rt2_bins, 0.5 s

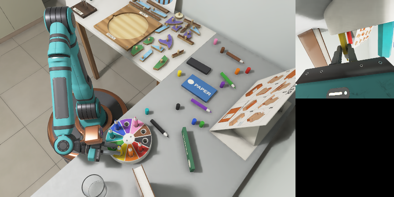R 444 -254 89, 92 34 -19, -35 94 0, 19. Base. Camera 704 -513 1027, -22 50 -84, 92 39 -1

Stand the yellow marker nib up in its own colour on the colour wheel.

0 128 128 128 128 128 128 177 128 128 128
